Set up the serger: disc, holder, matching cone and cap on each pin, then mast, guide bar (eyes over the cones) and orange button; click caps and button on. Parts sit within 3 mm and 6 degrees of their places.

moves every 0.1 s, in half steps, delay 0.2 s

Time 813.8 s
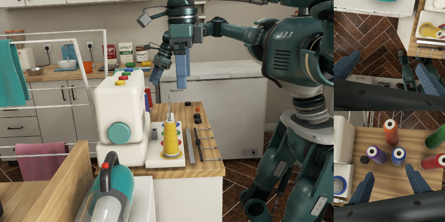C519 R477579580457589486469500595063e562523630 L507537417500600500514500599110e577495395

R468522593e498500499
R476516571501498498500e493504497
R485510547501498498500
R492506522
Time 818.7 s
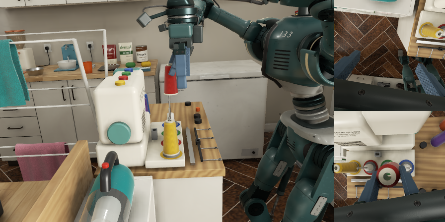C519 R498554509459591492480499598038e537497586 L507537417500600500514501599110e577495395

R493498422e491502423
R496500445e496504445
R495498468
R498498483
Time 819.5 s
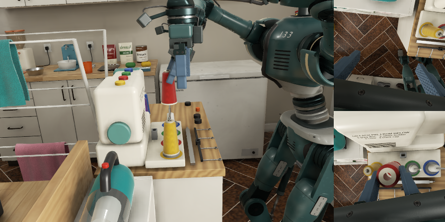C519 R496555483458591493482499598038e533497561 L507537417500600500514500599110e577495395

R499516502498502499500
R497536500
R497564500
R500586500
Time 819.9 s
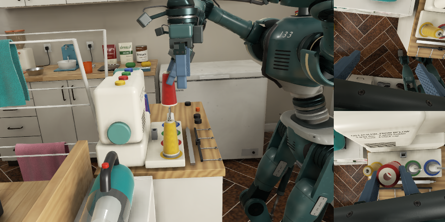C519 R496557483459591493483500599038e533497561 L507537417500600500514500599110e577495395

R502598501
R500596500
R500580500
R500562500
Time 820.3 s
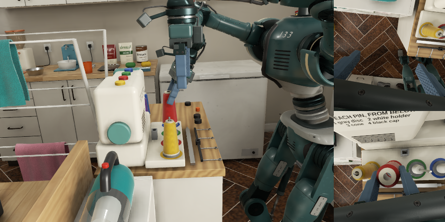C519 R496575484459591493483500599038e530504560 L507537417500600500514500599110e577495395

R500546500e495518491
R502536501e496512492
R500522500e498508496
R500514500500500500524
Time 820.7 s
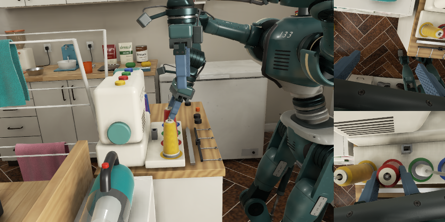C519 R496588483459591493483500599038e527511558 L507537417500600500514500599110e577495395

R500506500
hold
hold
hold
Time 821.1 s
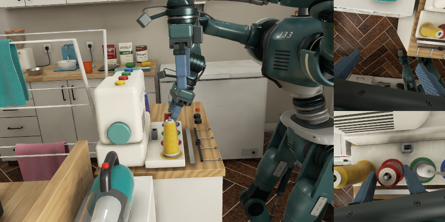C519 R496590484459591493483500599056e527512557 L507537417500600500514500599110e577495395

R500500500
hold
R502498501
R509484502
R516466505
R525442517
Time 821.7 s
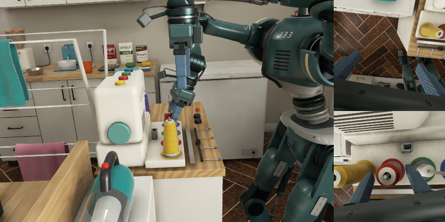C519 R497590484459591493483500599062e527512557 L507537417500600500514500599110e577495395

R528424536500502500500
R522426562499504502500
R507442586500506503500
R491464603500508503500e525474593
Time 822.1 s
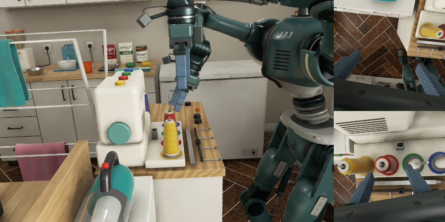C519 R502577489458591492484501599062e529505563 L507537417500600500514500599110e577495395

R477484610500508503500
R470496613502508504500
R468502613502508504500
R468500613501508506500e538514590
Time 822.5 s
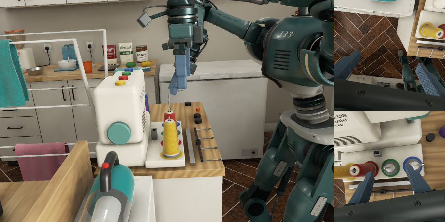C519 R499570511456590495489501599062e534500583 L507537417500600500514500599110e577495395

R466502612499508504500e543514584
R463504609500510503500
R458508608502510504500
R454510607502508504500
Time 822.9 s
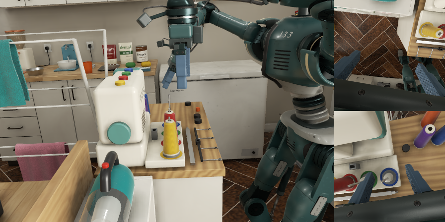C519 R493570532453588497494501600062e542503603 L507537417500600500514500599110e577495395

R451514605502508504500
R448518602502510504500e530526540
R443520598501508506500e524522530
R440520596501508506500e519532528
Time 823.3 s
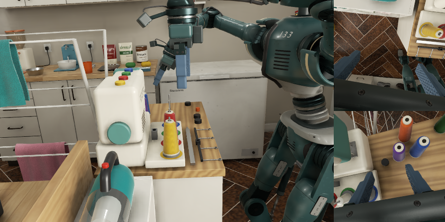C519 R481573557450587501501500600062e550510616 L507537417500600500514500599110e577495395

R440522596501508506500e512538523
R439524597502508504500e507534516
R440522596502508504500e504522508
R440522596501510506500
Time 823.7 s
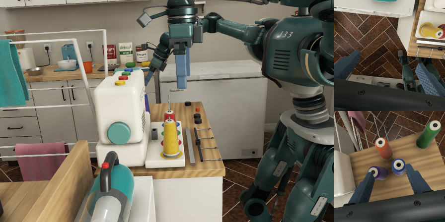C519 R468578577447585504507500600062e554516622 L507537417500600500514500599110e577495395

R440522596501510506500
R441522591501508506500
R445518584501506506500
R458514564502506504500
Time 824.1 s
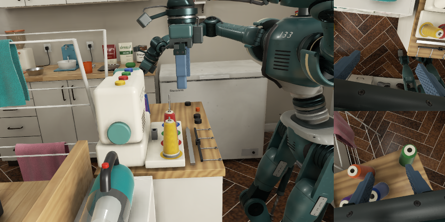C519 R455583598445583508514500599062e553521623 L507537417500600500514500599110e577495395

R473508543
R486504517
hold
hold
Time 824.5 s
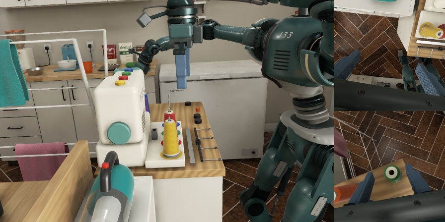C519 R447586610444582510517499599062e550524621 L507537417500600500514500599110e577495395

hold
R500500500
R500502500
R499514502
R499530502498502499500
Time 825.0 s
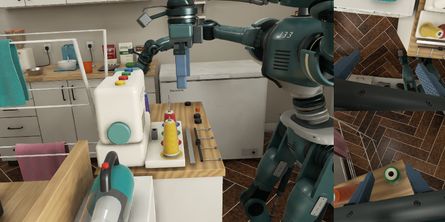C519 R447586610444582510517499599062e550525621 L507537417500600500514500599110e577495395

R499544502
R500548500e492510494
R500544500
R500534500500500500473
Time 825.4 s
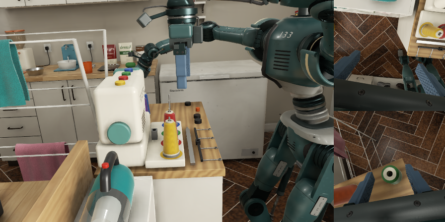C519 R447591610444582510518500598062e549527620 L507537417500600500514500599110e577495395

R500522500
R500510500
hold
hold
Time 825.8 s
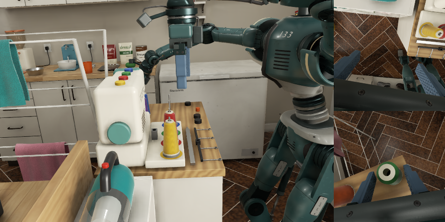C519 R447599610444582510518500598051e547529619 L507537417500600500514500599110e577495395

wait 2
R500500500500500500493
hold
R500500500500500500504
hold
R500490500
R500474500
R501448498
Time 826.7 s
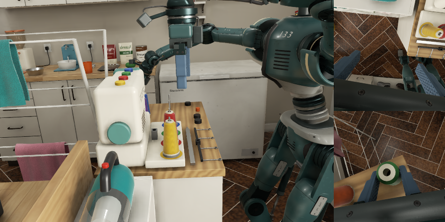C519 R447599610444582510518500598040e547529619 L507537417500600500514500599110e577495395

R504420495
R509402486500498500500
R517398473500496500500
R528406453500496500500e524464512
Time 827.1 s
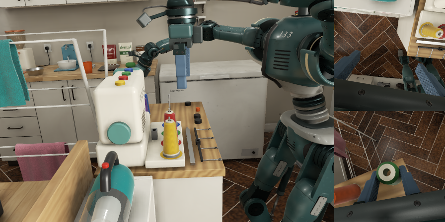C519 R447586610444582510518500598040e549525620 L507537417500600500514500599110e577495395

R540422435500494500500e525462510
R550442420500492500500
R556462412500490500500
R557472407498490499500
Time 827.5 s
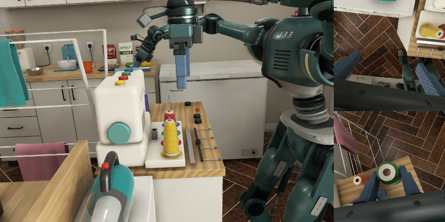C519 R454568599443582508514499599040e554518623 L507537417500600500514500599110e577495395

R557476405498490499500
R558478403500490500500
R558480403500490500500e496476489
R558478403500490500500
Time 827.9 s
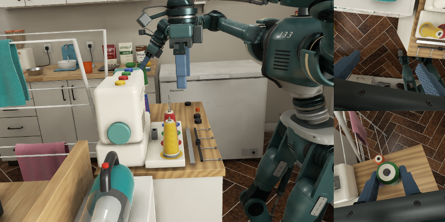C519 R467561579443582504507500600040e557515624 L507537417500600500514500599110e577495395

R558480403498490499500
R554482399498490499500
R549484398500490500500e472466459
R545486397500490500500e468462451
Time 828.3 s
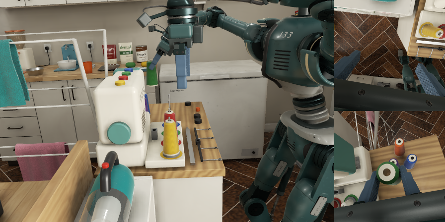C519 R480557559443582500499500600040e555510621 L507537417500600500514500599110e577495395

R540488394500490500500e463462441
R534492391498490499500e459466430
R530496390500490500500e458470422
R526498389500490500500e460474419
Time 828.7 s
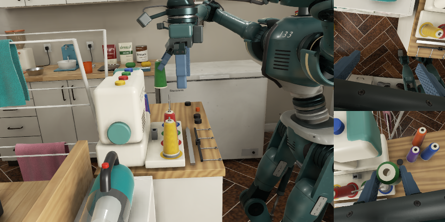C519 R489554537443582496492500600040e549502611 L507537417500600500514500599110e577495395

R522498391500490500500e464478414
R517498406498492499500e472484423
R514500429498494499500
R509500454500496500500
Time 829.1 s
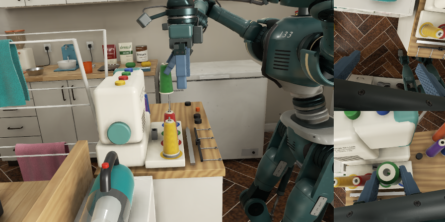C519 R495554514444582492485499599040e540496593 L507537417500600500514500599110e577495395

R505500475500496500500
R502498488
hold
hold
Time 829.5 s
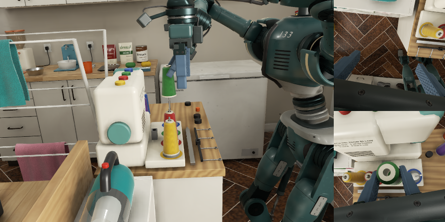C519 R496554505444582491483500598040e537495584 L507537417500600500514500599110e577495395

hold
R499516502
R499538502500500503500
R499566502
R502586501
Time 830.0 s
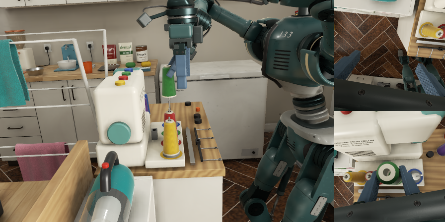C519 R496555505444582490482500598040e537495583 L507537417500600500514500599110e577495395

R503596500e477538487
R500594500e478540482
R500580500e481538485
R500564500e484532487
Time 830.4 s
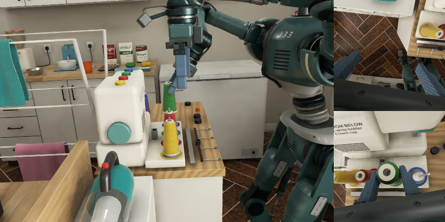C519 R496572505443582490482500598040e533502581 L507537417500600500514500599110e577495395

R502548501
R503536500
R501522498
R500512500500500500523
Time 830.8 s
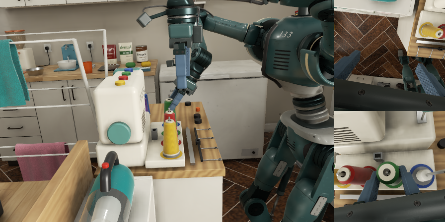C519 R497586505443582490482500598040e529509578 L507537417500600500514500599110e577495395

R500506500
hold
R500502500
hold
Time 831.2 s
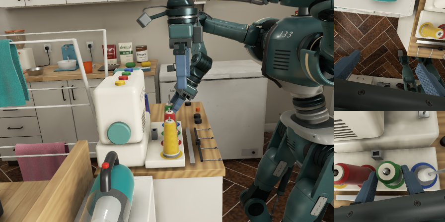C519 R497590505443582490482500598052e528512578 L507537417500600500514500599110e577495395

hold
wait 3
R513490503
R529480508
R547466525500498500500
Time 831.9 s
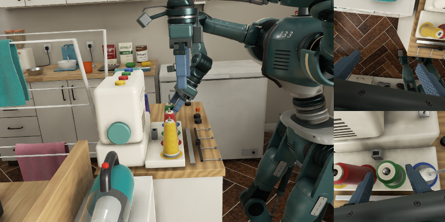C519 R497590505443582490482500598063e528512578 L507537417500600500514500599110e577495395

R553460546500496497500e527466553
R537466574501492496500e540472584
R513482595502490494500e551490611
R489496605501488493500e561510619
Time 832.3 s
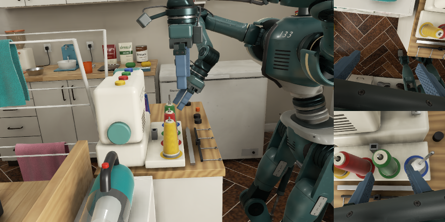C519 R505584510444582489481500598063e531507584 L507537417500600500514500599110e577495395

R474504605501488493500e565522610
R462508601502488494500e564538601
R453508599503488493500e561548586
R447508596503488493500e555540565
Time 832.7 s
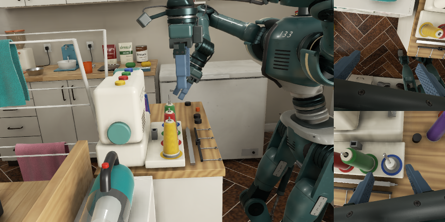C519 R504582531449585485473500596063e544508608 L507537417500600500514500599110e577495395

R440508590504488495500e545538549
R432506587504486495500e532534534
R429506584504486495500
R427506580504488495500
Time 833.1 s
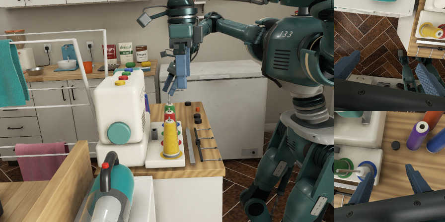C519 R493583551454587482464500593063e555517623 L507537417500600500514500599110e577495395

R427506577504488495500
R428504573504488495500
R434504568504488495500
R450504552503490497500
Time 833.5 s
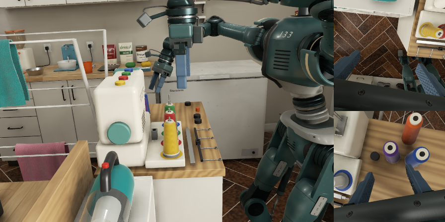C519 R477585568460589480456500590063e557521626 L507537417500600500514500599110e577495395

R467502535501494498500
R483500517
hold
hold
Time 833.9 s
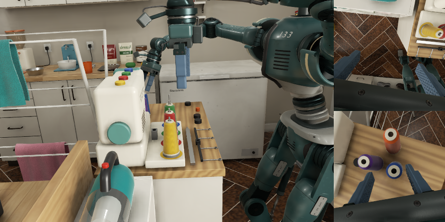C519 R466586579464591479450500587063e553523623 L507537417500600500514500599110e577495395

hold
R500516500
R500534500
R499548502
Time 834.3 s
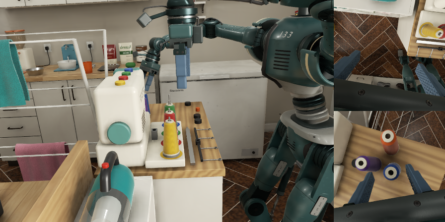C519 R466586580463591479450500587063e553523623 L507537417500600500514500599110e577495395

R499550502e489512494
R500546500e494506495
R500538500500500500473
R500524500
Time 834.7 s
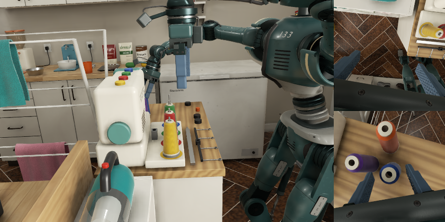C519 R465596580464591479450500587063e552525622 L507537417500600500514500599110e577495395

hold
hold
hold
R500500500500500500495
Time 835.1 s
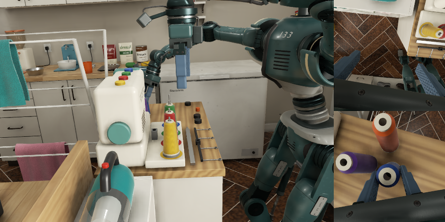C519 R465600580464591479450500587040e551527622 L507537417500600500514500599110e577495395

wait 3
R502486501500500500505
R502468501
R500438500
R500416497
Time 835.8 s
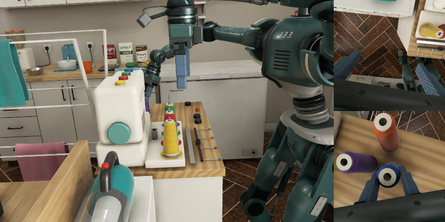C519 R466599580464591479450500587038e551526622 L507537417500600500514500599110e577495395

R501402496
R503398493
R511400480500502500500
R521406465500506500500e507460495
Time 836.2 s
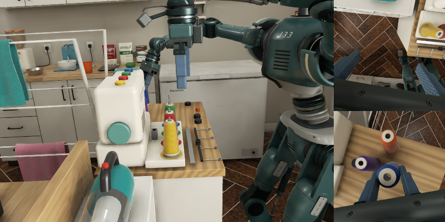C519 R466583580464591479450500587038e553522623 L507537417500600500514500599110e577495395

R530422447500510500500
R538440431500514500500
R544462417501514498500
R546478411501516498500
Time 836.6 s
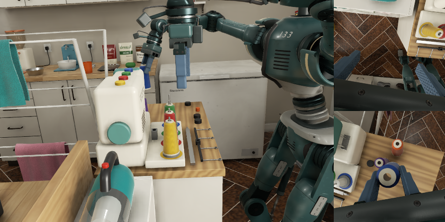C519 R470563573463591481454500589038e555514622 L507537417500600500514500599110e577495395

R548488410500516500500
R550490410497516500500e484464469
R550490410498516499500
R549492411498516499500
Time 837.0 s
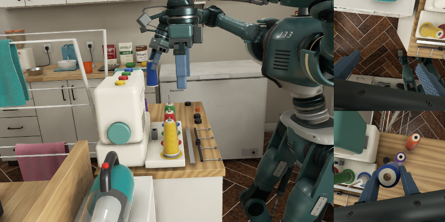C519 R480557555461591486464499593038e553508618 L507537417500600500514500599110e577495395

R548492413500516500500
R544492420500516500500
R535492438500512500500
R524496458498508499500e491478467
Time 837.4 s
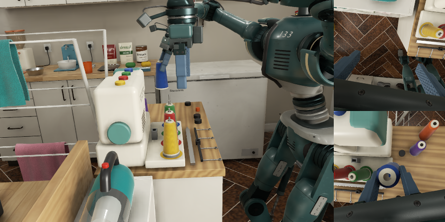C519 R490556536459591490475499597038e548500608 L507537417500600500514500599110e577495395

R515498476
R507498488500502500500
R504498495
hold
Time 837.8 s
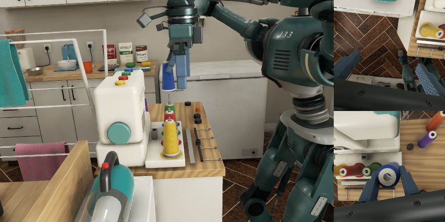C519 R496555526459591493482500598038e545495600 L507537417500600500514500599110e577495395

hold
hold
R497516500498500499500
R497538500496500499500
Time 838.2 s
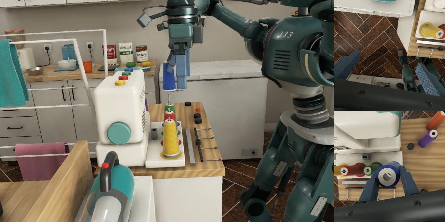C519 R497554526459591493482499598038e545495600 L507537417500600500514500599110e577495395

R499566502
R500584500
R500596500e478530490
R500596500
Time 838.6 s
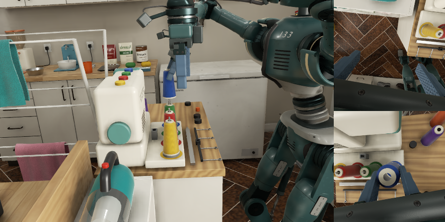C519 R496564526459591491482501598038e543498601 L507537417500600500514500599110e577495395

R503580500
R503562500
R500548500
R500536500
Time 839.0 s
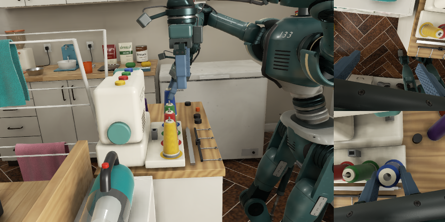C519 R497583526459591491482502598038e538505599 L507537417500600500514500599110e577495395

R500522500
R500512500500500500524
R500506500
hold
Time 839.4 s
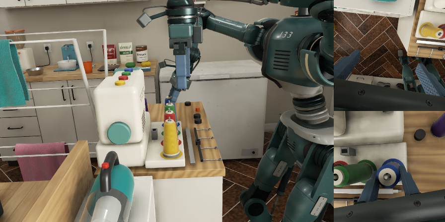C519 R497590526459591491482502598038e536510598 L507537417500600500514500599110e577495395

hold
hold
hold
hold
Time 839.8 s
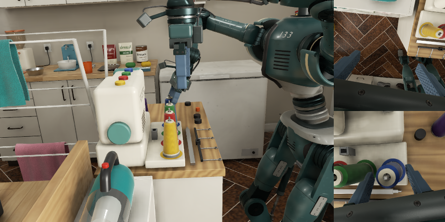C519 R497590526459591491482502598062e536510597 L507537417500600500514500599110e577495395

hold
R507496501501496498500
R514492501501490498500
R525484505501480498500e516486521
R535482508501472498500e523486532
R541482510501466498500e527492537
R541486513503464497500e528498541
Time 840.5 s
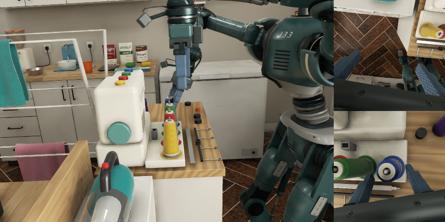C519 R500589526461591489475501597062e537509600 L507537417500600500514500599110e577495395

R539492516503464497500e528502538
R535498521503464497495e530506540
R532504524501464498500
R531510525501464498495e530526545
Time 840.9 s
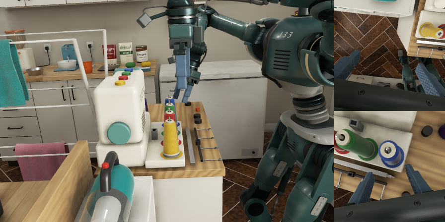C519 R508586529466592481451500587062e543508608 L507537417500600500514500599110e577495395

R527516530503464497500e531536548
R526522534503464497497e533536545
R524528537504464498500e532534539
R522530539504464498500e534538538
